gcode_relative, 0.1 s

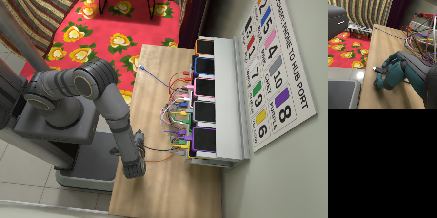R 330 -52 -2, -44 23 -87, 43 90 2, 12, tips 15 22 90, 14 56 91, 6 37 63. Base. Camera 459 -325 832, -1 46 -89, 99 10 4

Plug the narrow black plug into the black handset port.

G91 G1 X0.0 Y0.0 Z0.0 A0.0 B0.0 C0.0 S7.6
M100 (thumb) 0.5 5.1 -0.3
M100 (index) 0.4 -5.7 0.1
